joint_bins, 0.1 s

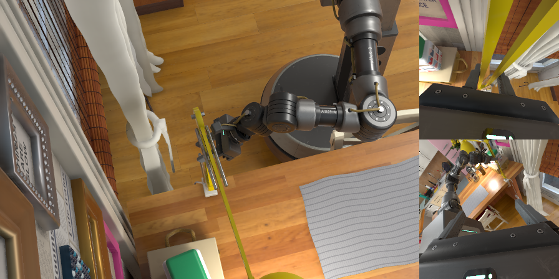R joints 109 30 -41 138 -65 15 -13, 319 -1 1505, 10 85 -51, 88 -32 -36, 110. L joints -4 86 17 104 -55 -13 -87, 545 614 1244, 76 4 -65, -2 -100 -8, 36. Torso joints 917. Camera 512 1390 2977, 0 -42 -91, -99 11 -5

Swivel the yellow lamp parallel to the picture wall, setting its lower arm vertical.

128 128 128 128 128 128 128 255 126 125 134 120 126 138 121 61 128
